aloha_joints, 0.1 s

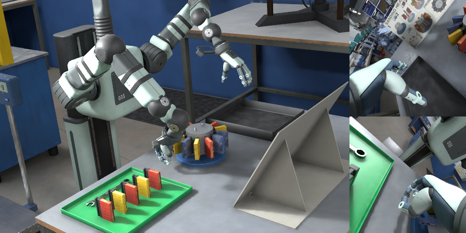R joints 131 4 4 95 -22 -68 -139, 414 -158 30, 1 1 -100, -93 36 0, 3, tips 15 27 90, 15 48 91, 6 38 52, -8 29 55. L joints 158 53 49 129 66 -4 -21, 442 242 183, 0 1 -100, -100 4 0, 81, tips 13 10 103, 18 -89 104, 3 -89 105, -11 -90 102. Torso joints 597. Base. Camera 1416 -1276 784, -60 71 -37, 79 61 -9
[2.751, 0.920, 0.852, 2.253, 1.149, -0.075, -0.373, 1.00, 0.013, 0.010, 0.103, 0.018, -0.089, 0.104, 0.003, -0.089, 0.105, -0.011, -0.090, 0.102, 2.286, 0.071, 0.076, 1.662, -0.383, -1.194, -2.427, 0.04, 0.015, 0.027, 0.090, 0.015, 0.048, 0.091, 0.006, 0.038, 0.052, -0.008, 0.029, 0.055, 0.597, 0.000, 0.000, 0.000]

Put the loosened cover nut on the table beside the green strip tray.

[2.753, 0.921, 0.853, 2.255, 1.150, -0.076, -0.372, 1.00, 0.013, 0.010, 0.103, 0.018, -0.089, 0.104, 0.003, -0.089, 0.105, -0.011, -0.090, 0.102, 2.221, 0.049, 0.055, 1.648, -0.386, -1.137, -2.452, 0.00, 0.016, 0.033, 0.088, 0.016, 0.042, 0.089, 0.006, 0.038, 0.053, -0.008, 0.029, 0.055, 0.597, 0.000, 0.000, 0.000]
